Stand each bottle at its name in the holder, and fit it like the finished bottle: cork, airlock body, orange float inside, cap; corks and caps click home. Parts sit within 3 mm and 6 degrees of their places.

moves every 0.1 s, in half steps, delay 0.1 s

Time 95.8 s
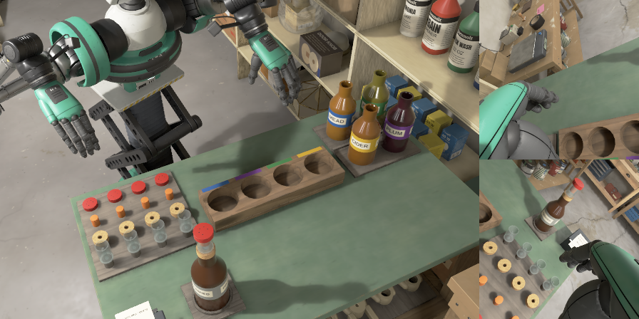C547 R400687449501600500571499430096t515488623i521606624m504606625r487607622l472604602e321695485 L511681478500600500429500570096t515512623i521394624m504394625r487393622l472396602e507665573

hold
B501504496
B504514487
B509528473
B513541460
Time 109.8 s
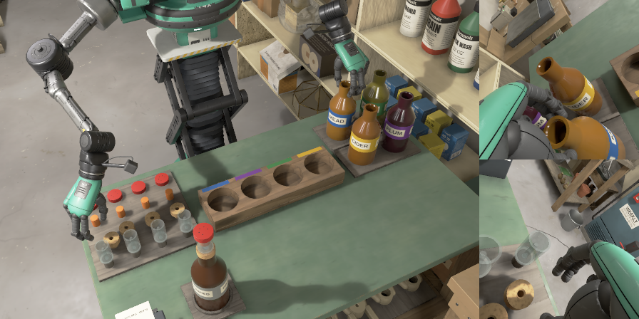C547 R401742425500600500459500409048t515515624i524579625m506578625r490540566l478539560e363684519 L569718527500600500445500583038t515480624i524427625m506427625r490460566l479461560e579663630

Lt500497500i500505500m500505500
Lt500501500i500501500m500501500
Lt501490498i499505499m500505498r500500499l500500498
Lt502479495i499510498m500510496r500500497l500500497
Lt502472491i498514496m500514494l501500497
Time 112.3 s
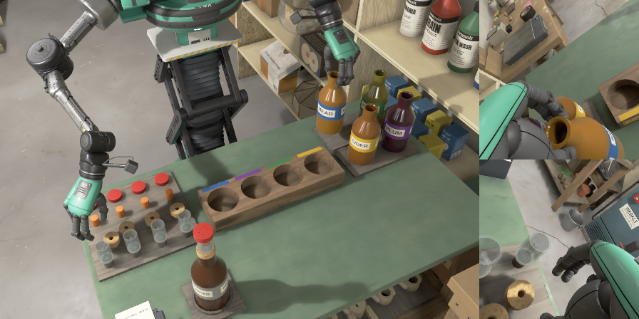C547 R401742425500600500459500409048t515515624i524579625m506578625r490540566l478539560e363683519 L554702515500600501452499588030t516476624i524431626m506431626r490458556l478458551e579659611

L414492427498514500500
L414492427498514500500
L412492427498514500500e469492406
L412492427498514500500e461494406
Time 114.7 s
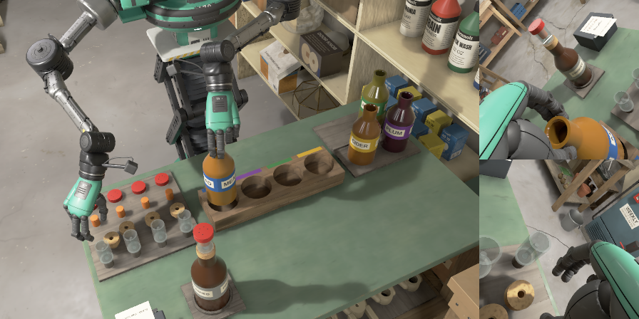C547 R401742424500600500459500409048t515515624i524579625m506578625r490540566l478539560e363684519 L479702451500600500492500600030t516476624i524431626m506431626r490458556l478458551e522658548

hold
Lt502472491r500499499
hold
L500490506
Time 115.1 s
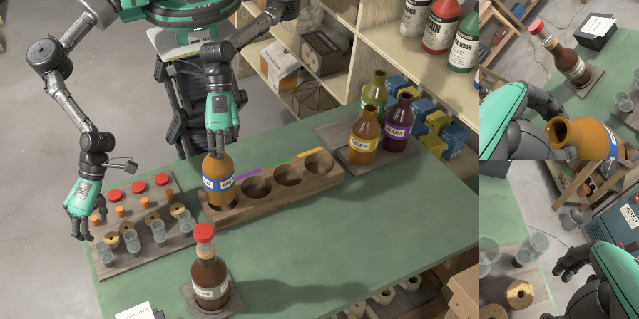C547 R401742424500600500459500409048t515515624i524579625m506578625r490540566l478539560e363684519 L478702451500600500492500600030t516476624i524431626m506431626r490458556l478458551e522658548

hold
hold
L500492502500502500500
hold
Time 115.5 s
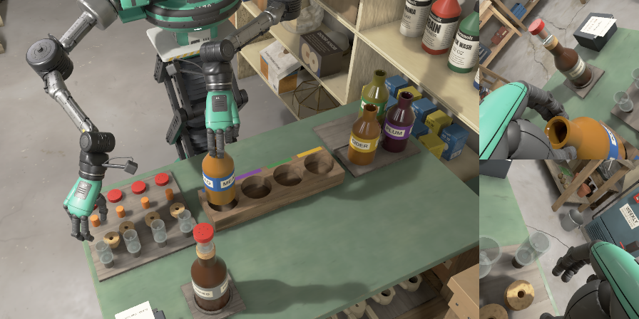C547 R401742424500600500459500409048t515515624i524579625m506578625r490540566l478539560e363684519 L478702451500600500492500600030t516476624i524431626m506431626r490457556l478458551e522658549

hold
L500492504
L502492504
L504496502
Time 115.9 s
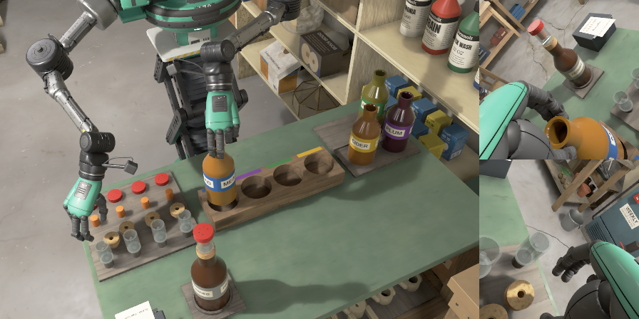C547 R401742424500600500459500409048t515515624i524579625m506578625r490540566l478539560e363684519 L479702451500600500493500600030t516476624i524431626m506431626r490457556l478458551e523658549

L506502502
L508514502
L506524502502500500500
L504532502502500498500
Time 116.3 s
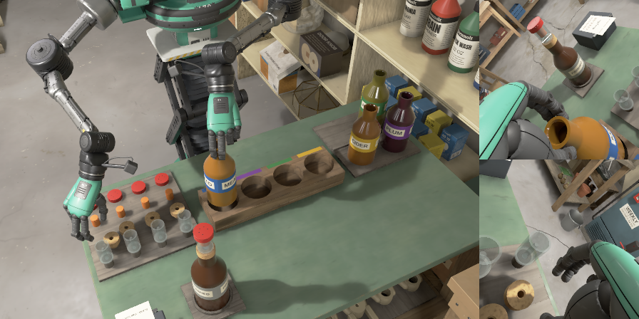C547 R401742424500600500459500409048t515515624i524579625m506578625r490540566l478539560e363684519 L480705451500600500493500600030t516476624i524431626m506431626r490457556l478458551e523659549

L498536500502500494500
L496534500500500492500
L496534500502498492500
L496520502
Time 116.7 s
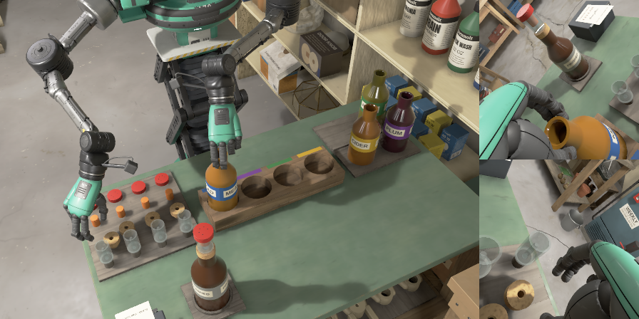C547 R401742425500600500459500409048t515515624i524579625m506578625r490540566l478539560e363684519 L480713451504600502493498600030t516476624i524431626m506431626r490457556l478458551e520662548

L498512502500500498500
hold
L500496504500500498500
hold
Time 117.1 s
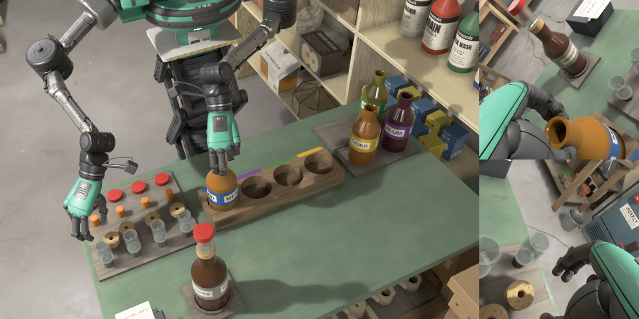C547 R401742425500600500459500409048t515515624i524579625m506578625r490540566l478539560e363684519 L480716451505600502493498600030t516476624i524431626m506431626r490457556l478458551e519663548

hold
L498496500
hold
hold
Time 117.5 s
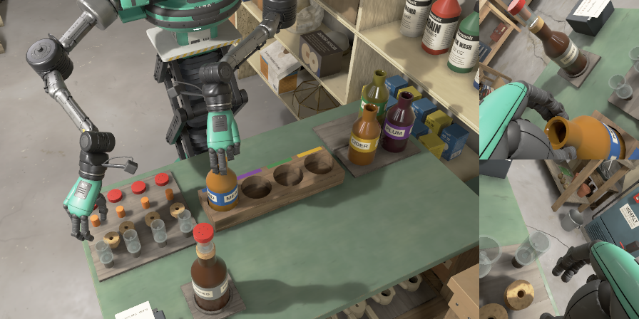C547 R401742425500600500459500409048t515515624i524579625m506578625r490540566l478539560e363684519 L479716451506600502492498600030t516476624i524432626m506431626r490457556l478458551e519663548

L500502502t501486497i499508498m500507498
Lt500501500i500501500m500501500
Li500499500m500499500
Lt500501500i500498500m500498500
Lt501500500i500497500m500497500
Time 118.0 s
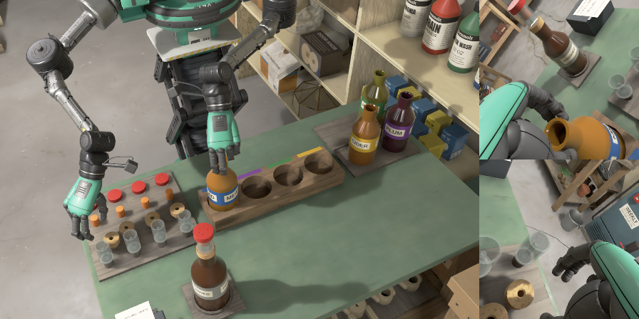C547 R401742425500600500459500409048t515515624i524579625m506578625r490540566l478539560e363684519 L480717451505600502492498600034t515479625i524431626m506430626r490457556l478458551e519663548

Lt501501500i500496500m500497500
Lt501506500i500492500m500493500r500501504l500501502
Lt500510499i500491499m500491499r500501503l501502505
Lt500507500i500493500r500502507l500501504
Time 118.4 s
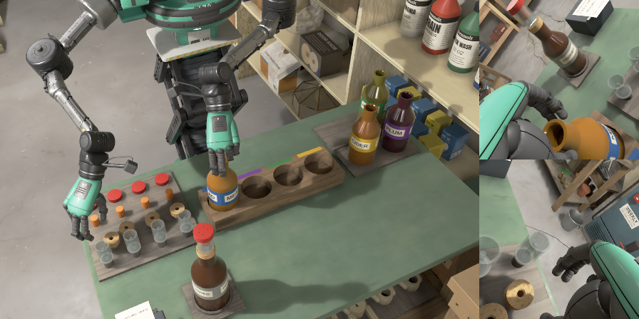C547 R401742425500600500459500409048t515515624i524579625m506578625r490540566l478539560e363684519 L479717451506600503493498600046t516484625i524423626m506423626r490458558l478460553e519663548

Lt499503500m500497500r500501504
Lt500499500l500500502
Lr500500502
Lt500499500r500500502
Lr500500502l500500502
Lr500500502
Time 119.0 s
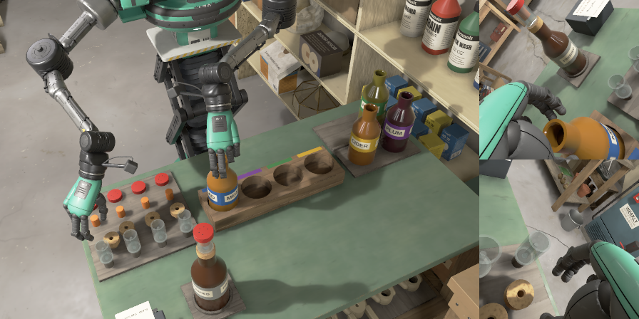C547 R401742425500600500459500409048t515515624i524579625m506578625r490540566l478539560e363684519 L479717451506600503493498600052t515487624i524419626m506420626r490459564l478460558e519663548

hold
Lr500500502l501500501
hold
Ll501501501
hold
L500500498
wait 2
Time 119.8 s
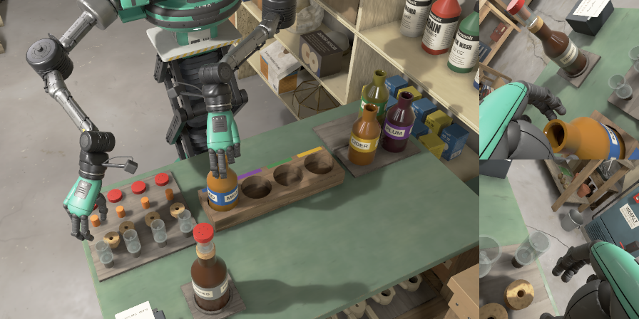C547 R401742425500600500459500409048t515515624i524579625m506578625r490540566l478539560e363684519 L479717451506600503493498600052t515487624i524419626m506420626r490459566l479461560e519663548

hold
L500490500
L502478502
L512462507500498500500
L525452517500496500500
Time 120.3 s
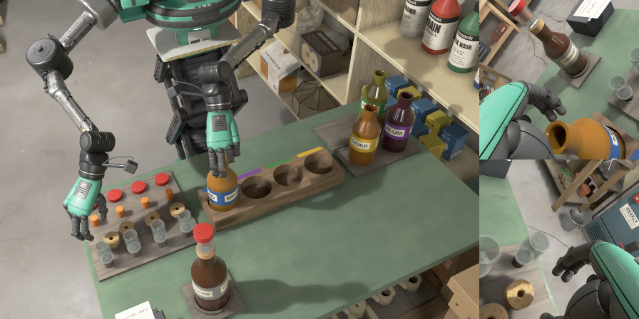C547 R401742425500600500459500409048t515515624i524579625m506578625r490540566l478539560e363684519 L479714451506600502492498600052t515487624i524419626m506420626r490459566l479461560e520662548

L548448533498492502500
L570454548498488502500
L589466561500486502500
L594476569502486502500
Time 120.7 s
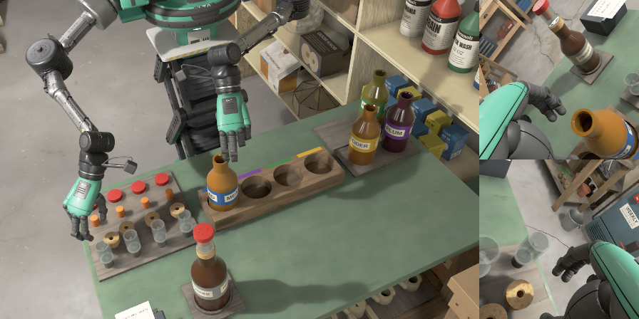C547 R400742425500600500459500409048t515515624i524579625m506578625r490540566l478539560e363684519 L488706456505600501487499599052t515487624i524419626m506420626r490459566l479461560e531658551

L596484573500488500500e601498559
L596486573500488500500
L596490575502488500500
L596490575502488502500
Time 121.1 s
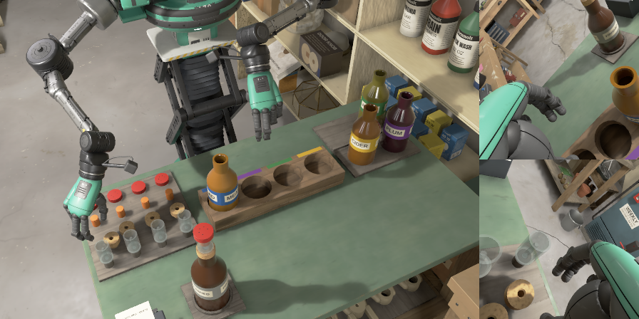C547 R401742425500600500459500409048t515515624i524579625m506578625r490540566l478539560e363684519 L509702471504600501477500597052t515487624i524419626m506420626r490459566l479461560e555656566

L596496577502490502500
L596498577500490500500
L596498577500490500500
L594498575502490500500
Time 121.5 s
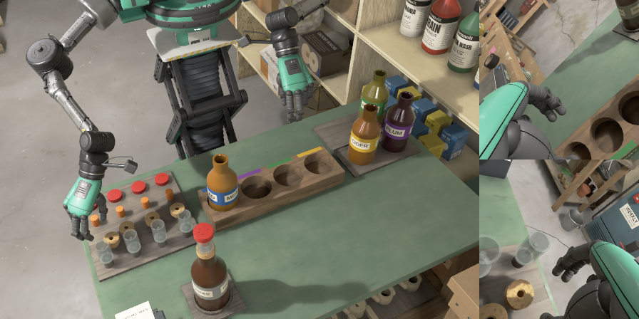C547 R401742425500600500459500409048t515515624i524579625m506578625r490540566l478539560e363684519 L528701486503600501470500596052t515487624i524419626m506420626r490459566l479461560e570656583

L594500575502490502500
L592502577502490502500
L594502577500490500500
L594502577500490500500
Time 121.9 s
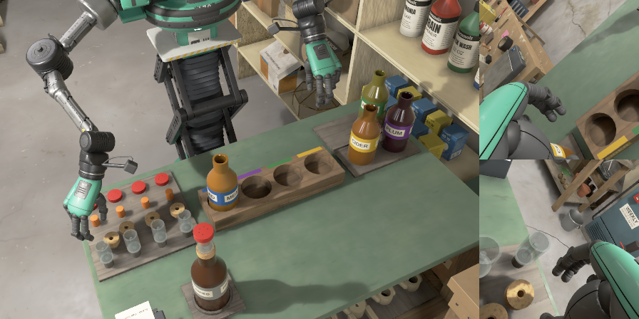C547 R401742425500600500459500409048t515515624i524579625m506578625r490540566l478539560e363684519 L545701499502600501465500594052t515487624i524419626m506420626r490459566l479461560e576657597

L592504575500490500500
L592504575500490502500
L592504575500488502500
L594504575500488500500
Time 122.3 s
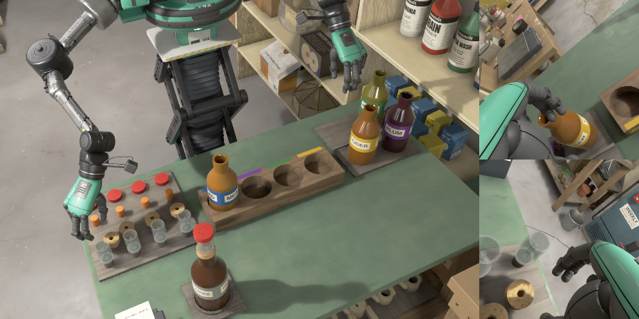C547 R401742425500600500459500409048t515515624i524579625m506578625r490540566l478539560e363684519 L566701516501600500457500590052t515487624i524419626m506420626r490459566l479461560e580659622

L592506575500488500500
L592508575500488500500
L586510571500486502500
L579508562500488502500
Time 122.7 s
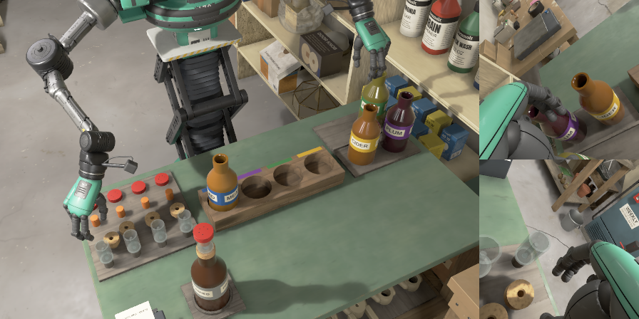C547 R401742425500600500459500409048t515515624i524579625m506578625r490540566l478539560e363684519 L582703529501600500451500587052t515487624i524419626m506420626r490459566l479461560e578660635

L558506545500490502500
L538504530500494500500
L517502515
hold
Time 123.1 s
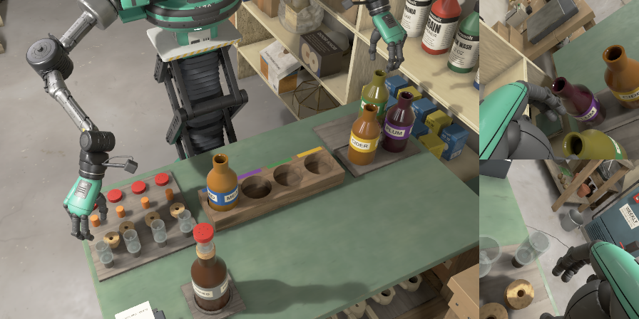C547 R401742425500600500459500409048t515515624i524579625m506578625r490540566l478539560e363684519 L595704539499600500445500583052t515487624i524419626m506420626r490459566l479461560e576660645

hold
L500500498500498500500
hold
L500500500
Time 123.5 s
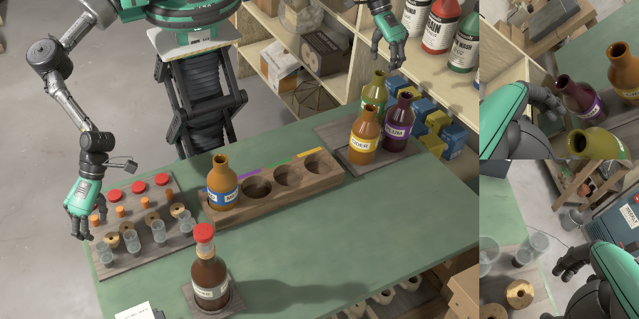C547 R401742425500600500459500409048t515515624i524579625m506578625r490540566l478539560e363684519 L596704539500600500444500583052t515487624i524419626m506420626r490459566l479461560e576660645

hold
L500506502
L500516504
L500532506
L500542506
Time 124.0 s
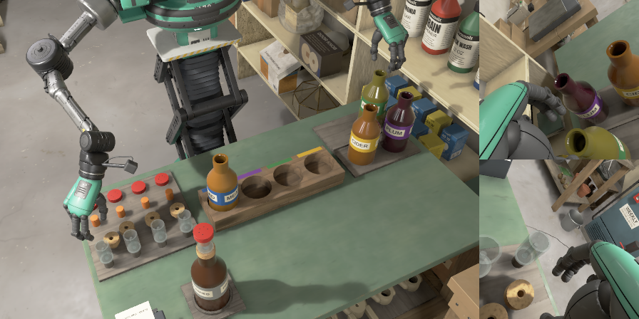C547 R401742425500600500459500409048t515515624i524579625m506578625r490540566l478539560e363684519 L596706540500600500444500583052t515487624i524419626m506420626r490459566l479461560e575660646

L500548506
L498546504
L498538500t500497500i499501500m500502500r500500499
L500530500t500489499i499506499m500506499r500500498l500500498
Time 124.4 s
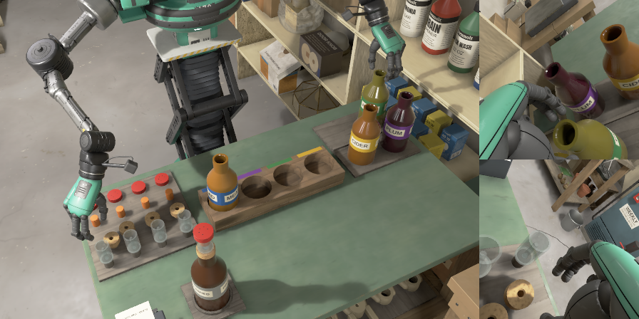C547 R401742425500600500459500409048t515515624i524579625m506578625r490540566l478539560e363684519 L596714541500600500444500583052t515487624i524419626m506420626r490459566l479461560e575661646

L500518500t500496499i500502499m500503499r500500499l500500499
L500508500t500501500i500501500m500499500l500500501
Lm500498500r500500501l500500501
hold
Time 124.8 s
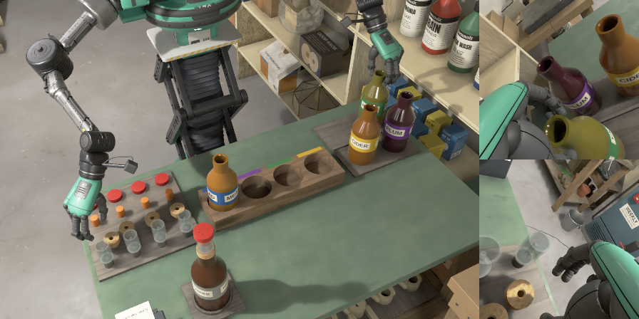C547 R401742425500600500459500409048t515515624i524579625m506578625r490540566l478539560e363684519 L596719540500600500444500583043t515481624i524422625m506423625r490460565l479461559e575661646

Lt500496500i500505500m500505500
Lt500495500
Lt500495500i500505500m500505500
Lt500496500i500505500m500505500
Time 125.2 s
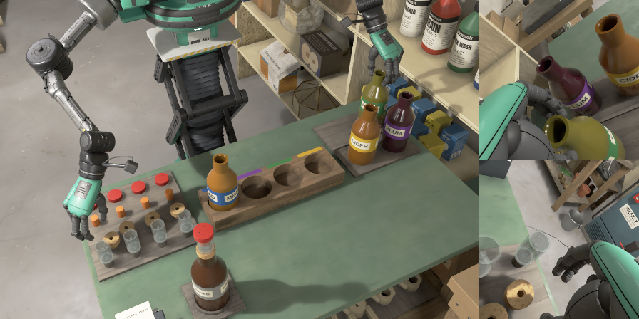C547 R401742425500600500459500409048t515515624i524579625m506578625r490540566l478539560e363684519 L596719540500600500444500583039t515480624i524426625m506426625r490460566l479461560e575661646

Lt500496500i500505500m500505500
Li500506500m500505500
Lt500501500i500501500m500501500
Lt500490498i499506498m500505498r500500499l500500499
Lt501479494i499510497m500509496r500500497l501500497
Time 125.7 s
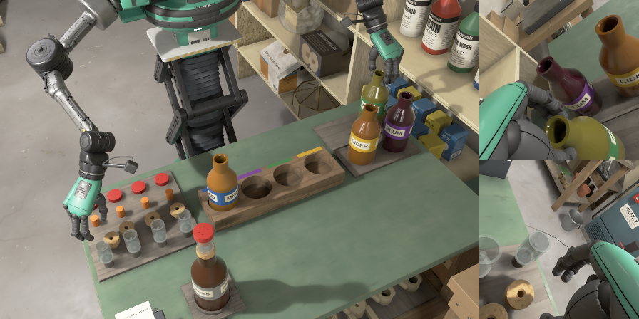C547 R401742425500600500459500409048t515515624i524579625m506578625r490540566l478539560e363684519 L596719540500600500444500583033t515478624i524429626m506430626r490460566l479461559e575661646

Lt502472491i498515496m499514495
Lr500500497
Lt502474492i498516496m500514495r500500497l501500497
hold
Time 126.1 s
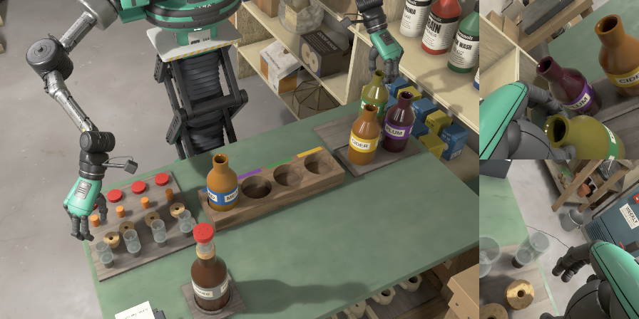C547 R401742425500600500459500409048t515515624i524579625m506578625r490540566l478539560e363684519 L596719540500600500444500583030t516475624i524430625m506431625r490460562l479461556e575661646

Lr500500497
Lt502473491r500500497l500500498
hold
hold
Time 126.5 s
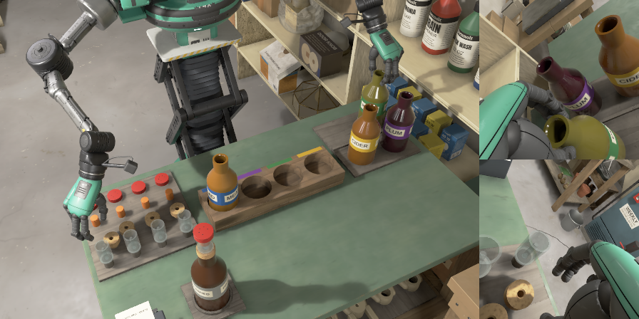C547 R401742425500600500459500409048t515515624i524579625m506578625r490540566l478539560e363684519 L596719540500600500444500583030t515475624i525431625m507431625r491460559l479461553e575661646

L500498502r499499498l500499499
L500492502
L500484502
L500470500t503473491r500499499l500499499
L496456498
